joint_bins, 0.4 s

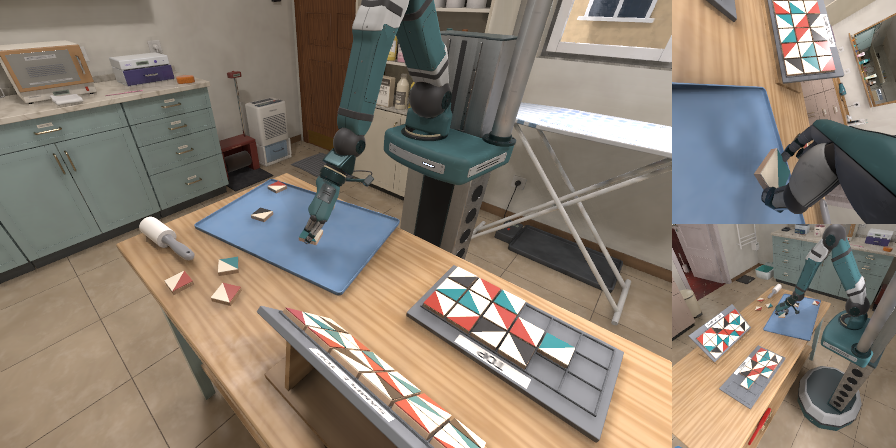R joints -8 28 134 -22 -39, 514 55 67, 21 -35 -91, 78 62 -6, 27, tips 15 18 124, 16 75 125, 6 45 63. Torso joints 630. Base. Camera 853 616 554, -48 -66 -58, -80 60 -1

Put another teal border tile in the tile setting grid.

86 122 141 124 126 33 129 128 128 128 127 128 128 128 128 128 128 128 128
